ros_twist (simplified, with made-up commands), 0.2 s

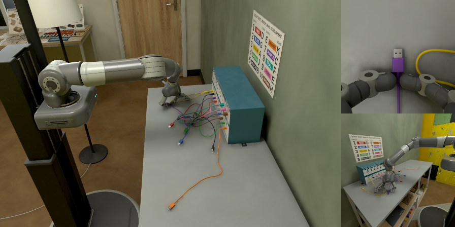R 509 411 5, -12 23 -97, 82 57 3, 4, tips 0 -15 158, 30 121 161, 0 12 160, -30 126 156. Base. Camera 509 -1015 893, 0 83 -55, 100 -4 -5

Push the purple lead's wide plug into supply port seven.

twist: {linear: {x: -0.002, y: 0.000, z: -0.002}, angular: {x: 0.00, y: 0.00, z: 0.00}}
gripper: {position: 0.007}
thumb: {thumb_x: 0.000, thumb_y: 0.000, thumb_z: 0.000}
index: {index_x: 0.000, index_y: 0.000, index_z: 0.000}
middle: {middle_x: 0.000, middle_y: 0.000, middle_z: 0.000}
ring: {ring_x: 0.000, ring_y: 0.000, ring_z: 0.000}
cmd_vel: {linear: {x: 0.000, y: 0.000}, angular: {z: 0.00}}
